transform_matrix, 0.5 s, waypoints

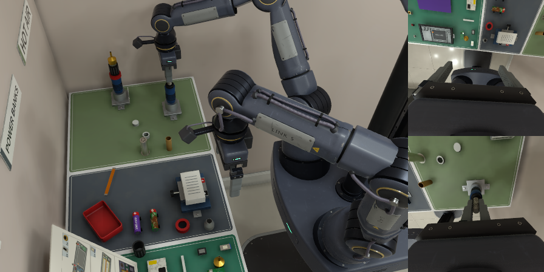R 430 -491 155, 0 0 -100, 0 -100 0, 14. L 374 56 334, 0 0 -100, 0 -100 0, 110. Base. Camera 538 574 1059, -14 -65 -75, -98 21 0
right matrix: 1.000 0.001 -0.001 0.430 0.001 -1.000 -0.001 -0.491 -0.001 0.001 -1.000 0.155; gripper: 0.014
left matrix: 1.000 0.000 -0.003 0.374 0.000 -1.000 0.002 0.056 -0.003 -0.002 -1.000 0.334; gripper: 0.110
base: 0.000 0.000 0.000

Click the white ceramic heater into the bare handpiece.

right matrix: 1.000 -0.001 -0.001 0.430 -0.001 -1.000 0.001 -0.490 -0.001 -0.001 -1.000 0.157; gripper: 0.030
left matrix: 1.000 0.000 -0.001 0.373 0.000 -1.000 0.001 0.056 -0.001 -0.001 -1.000 0.335
